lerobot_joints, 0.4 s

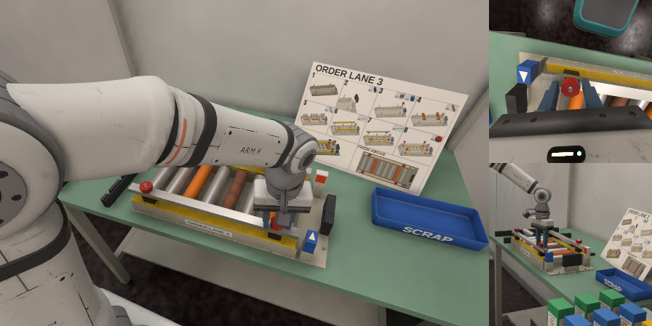R joints 29 3 121 0 55 132, 398 -191 106, 0 0 -100, -32 95 0, 39. Torso joints 387. Base. Camera 68 -235 616, 66 25 -71, 36 -93 1
{"j1.pos": 29.3, "j2.pos": 3.5, "j3.pos": 121.2, "j4.pos": -0.2, "j5.pos": 55.4, "j6.pos": 132.2, "grip.pos": 35, "t1.pos": 387.1, "forward.pos": 0.0, "left.pos": 0.0, "turn_left.pos": 0.0}

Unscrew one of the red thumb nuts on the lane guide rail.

{"j1.pos": 29.3, "j2.pos": 3.4, "j3.pos": 121.3, "j4.pos": -0.3, "j5.pos": 55.3, "j6.pos": 147.7, "grip.pos": 0, "t1.pos": 387.1, "forward.pos": 0.0, "left.pos": 0.0, "turn_left.pos": 0.0}
